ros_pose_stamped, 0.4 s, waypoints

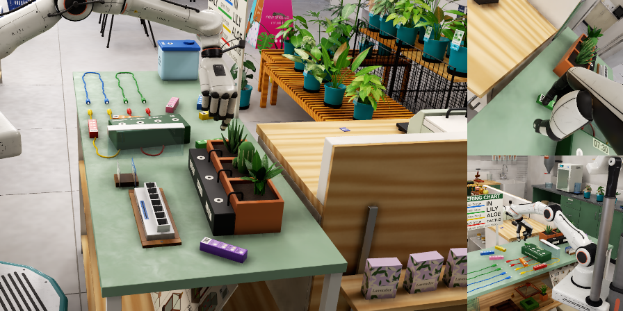R 753 -272 65, 3 13 -99, -23 -96 -14, 22, tips 21 36 177, 22 96 178, 9 62 106, -14 57 94, -30 55 85. Base. Camera -287 -1762 773, 54 73 -41, 82 -57 7
pose: {position: {x: 0.7533, y: -0.2716, z: 0.0655}, orientation: {x: -0.991, y: 0.116, z: -0.007, w: 0.068}}
gripper: {position: 0.0216}
thumb: {thumb_x: 0.0214, thumb_y: 0.0362, thumb_z: 0.1768}
index: {index_x: 0.0219, index_y: 0.0960, index_z: 0.1778}
middle: {middle_x: 0.0089, middle_y: 0.0622, middle_z: 0.1055}
ring: {ring_x: -0.0140, ring_y: 0.0573, ring_z: 0.0941}
little: {little_x: -0.0302, little_y: 0.0552, little_z: 0.0850}
base: {forward: 0.0000, left: 0.0000, turn_left: 0.000}

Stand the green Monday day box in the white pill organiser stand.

pose: {position: {x: 0.7278, y: -0.3166, z: 0.0591}, orientation: {x: -0.997, y: 0.067, z: 0.047, w: 0.004}}
gripper: {position: 0.0234}
thumb: {thumb_x: 0.0215, thumb_y: 0.0349, thumb_z: 0.1767}
index: {index_x: 0.0217, index_y: 0.0973, index_z: 0.1778}
middle: {middle_x: 0.0088, middle_y: 0.0621, middle_z: 0.1055}
ring: {ring_x: -0.0141, ring_y: 0.0573, ring_z: 0.0941}
little: {little_x: -0.0294, little_y: 0.0551, little_z: 0.0850}
base: {forward: -0.0001, left: 0.0000, turn_left: 0.000}
